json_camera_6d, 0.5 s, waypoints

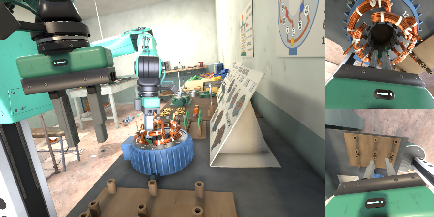R -113 40 280, 14 96 23, -99 14 -1, 32. L -47 79 612, -2 98 18, 29 18 -94, 14. Base. Camera 1122, -13 -96 -23
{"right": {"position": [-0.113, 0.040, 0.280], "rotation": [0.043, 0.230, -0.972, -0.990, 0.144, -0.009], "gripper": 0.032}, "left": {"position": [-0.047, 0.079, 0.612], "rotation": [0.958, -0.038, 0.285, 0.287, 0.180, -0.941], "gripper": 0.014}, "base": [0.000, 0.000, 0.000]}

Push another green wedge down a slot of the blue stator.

{"right": {"position": [-0.113, 0.040, 0.280], "rotation": [0.043, 0.229, -0.973, -0.990, 0.144, -0.009], "gripper": 0.032}, "left": {"position": [-0.047, 0.079, 0.611], "rotation": [0.958, -0.047, 0.284, 0.287, 0.180, -0.941], "gripper": 0.029}, "base": [0.000, 0.000, 0.000]}
